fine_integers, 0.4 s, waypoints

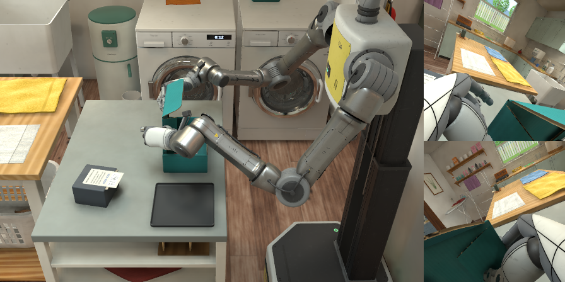R 696 -94 150, 23 86 -46, 97 -25 1, 3, tips 16 36 133, 27 53 135, 7 57 135, -11 61 130. L 714 65 161, -1 -88 -47, -100 1 -1, 59, tips 10 0 134, 16 -104 135, 7 -47 80, -11 -44 71. Base. Camera 565 1401 1084, -2 -81 -59, -100 2 0
69648,-9449,15027,-17807,-13798,-10889,315,1626,3576,13255,2701,5334,13546,690,5687,13488,-1114,6090,13030,71399,6549,16142,15481,-15732,9339,5903,1030,11,13378,1624,-10355,13539,693,-4669,8004,-1056,-4369,7114,0,0,0

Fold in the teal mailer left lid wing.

69434,-9561,15124,-17531,-14126,-10487,598,1613,3438,13193,2506,5611,13582,725,5879,13534,-1115,6279,13059,70531,9988,15991,15454,-15729,9318,5865,1054,46,13406,1601,-10375,13534,694,-4669,8013,-1057,-4401,7039,-5,7,5
